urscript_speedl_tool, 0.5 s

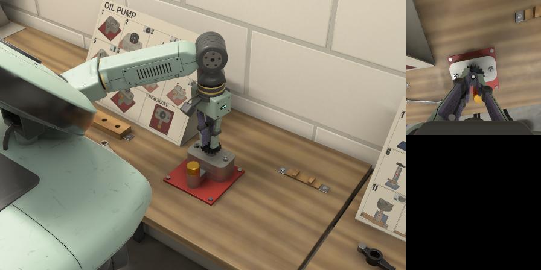R 21 810 1017, 1 100 1, 66 0 -75, 12. Base. Camera 914, 0 62 79, 100 0 0

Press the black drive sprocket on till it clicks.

speedl(in_tool([-0.007, 0.002, -0.124, 0.00, -0.01, 0.00]), a=5)
rq_move(118)
set_base([0.000, 0.000, 0.000])
